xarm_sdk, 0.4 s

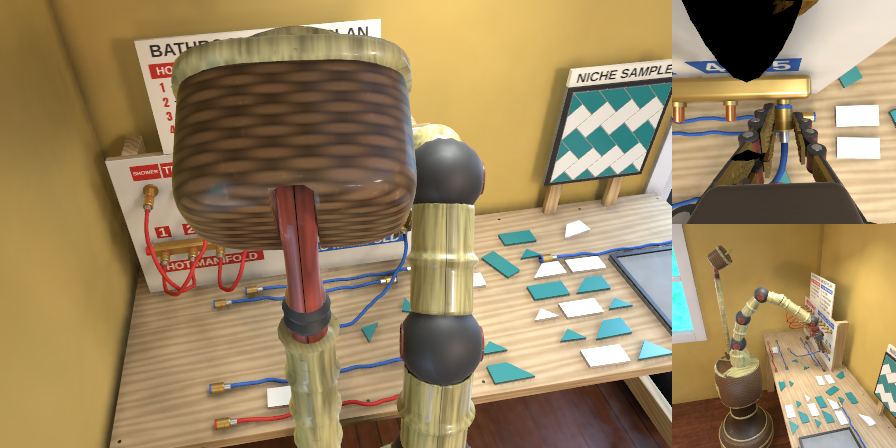R 644 -267 174, 35 -7 -93, -19 -98 0, 22. Base. Camera -318 268 1057, 73 -27 -62, -37 -93 -3
arm.set_servo_cartesian([644.5, -266.6, 174.2, -179.9, -21.2, -11.2])
arm.set_gripper_position(139)
base.move(0.0, 0.0, 0.0)

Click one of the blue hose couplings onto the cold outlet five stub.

arm.set_servo_cartesian([648.2, -266.9, 173.0, -179.7, -21.7, -10.8])
arm.set_gripper_position(1)
base.move(0.3, 0.0, 0.0)
